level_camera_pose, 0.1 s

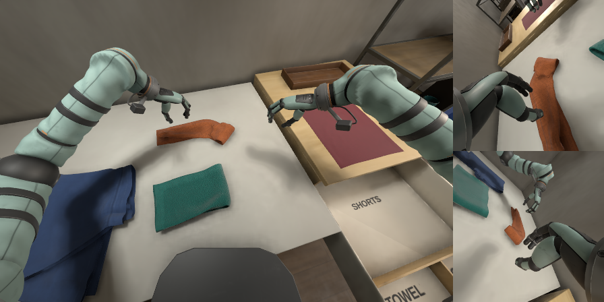R 158 341 323, -24 97 9, -91 -26 31, 30, tips 12 18 104, 18 61 105, 3 61 105. L -162 367 367, -5 100 -3, -84 -6 -54, 40, tips 13 -13 105, 18 -66 106, 3 -66 105. Base. Head 0 42. Camera 1233, 0 84 54, 100 0 0
R539585331476597509409474531030t500500500i500500500m500500500 L460592342495600497416494446040t500500500i500500500m500500500 B500500500 E500500

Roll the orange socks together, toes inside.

L465592342492600498409492460040
